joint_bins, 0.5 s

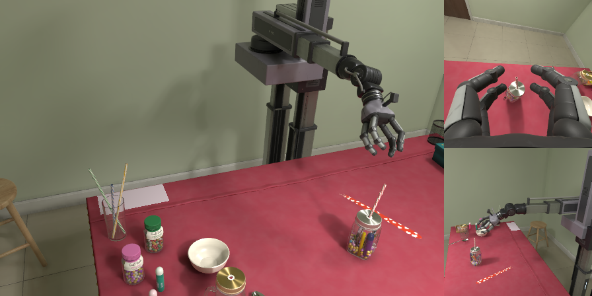R joints -90 79 146 -19 -36 96, 104 903 1082, 20 81 -56, 97 -7 24, 44, tips 18 -30 146, 18 30 147, -18 30 147, -18 -30 147. Torso joints 888. Camera 901 1666 1648, -31 -81 -50, -94 35 3

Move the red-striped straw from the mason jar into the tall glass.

128 128 128 128 128 128 88 128 128 128 128 128 128 128 128 128 128 128 128 88
